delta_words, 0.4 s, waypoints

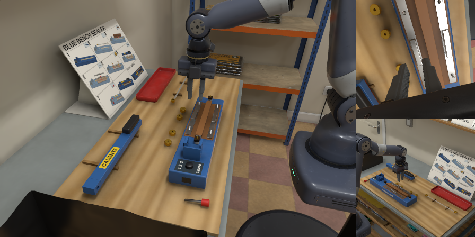R 63 402 762, 0 100 0, 97 0 -24, 24. Base. Camera 1408, 1 54 84, 100 -2 0

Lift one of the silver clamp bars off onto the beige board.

R right 1 down 65 near 1 tipaway 0 B500500500
